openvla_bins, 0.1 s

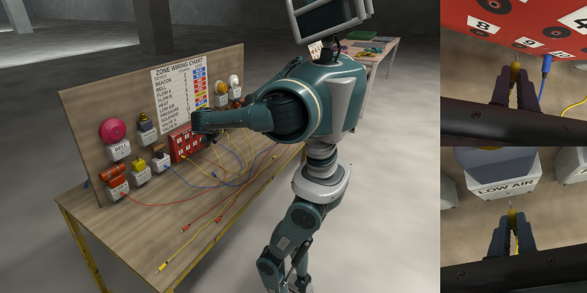R 105 -137 1570, -32 57 76, 60 -50 63, 11. L -68 -11 1376, -21 45 87, 57 -67 48, 11. Base. Camera 744, -3 -86 -51

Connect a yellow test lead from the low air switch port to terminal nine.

125 127 130 128 128 128 0 125 127 130 128 128 128 0 128 128 128
